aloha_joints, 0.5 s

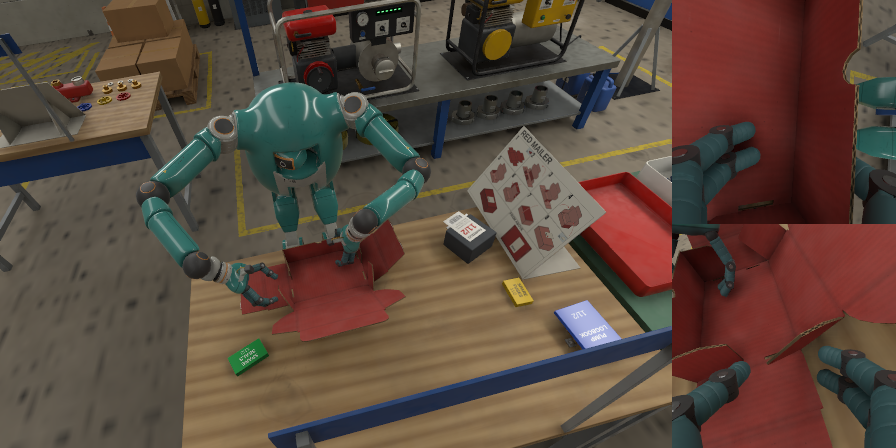R joints 89 68 -70 79 133 -59 30, 590 -158 877, 5 73 -69, 97 -20 -14, 60, tips 0 -39 145, 12 38 146, -12 37 146. L joints 83 46 -52 88 -81 92 -117, 470 70 829, -33 -33 -89, -93 -5 36, 48, tips 0 34 145, 12 -33 147, -12 -29 144. Torso joints 407. Base. Camera 1245 -23 1812, -67 8 -73, 20 98 -8
[1.455, 0.807, -0.909, 1.543, -1.409, 1.602, -2.035, 0.38, 0.000, 0.034, 0.145, 0.012, -0.033, 0.147, -0.012, -0.029, 0.144, 1.560, 1.185, -1.214, 1.380, 2.323, -1.022, 0.524, 0.47, 0.000, -0.039, 0.145, 0.012, 0.038, 0.146, -0.012, 0.037, 0.146, 0.407, 0.000, 0.000, 0.000]

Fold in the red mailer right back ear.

[1.433, 0.788, -0.921, 1.501, -1.405, 1.598, -2.070, 0.48, 0.000, 0.030, 0.145, 0.012, -0.033, 0.147, -0.012, -0.063, 0.147, 1.696, 1.166, -1.378, 1.648, 2.051, -0.700, 0.952, 0.48, 0.000, -0.039, 0.146, 0.012, 0.039, 0.146, -0.012, 0.037, 0.146, 0.407, 0.000, 0.000, 0.000]
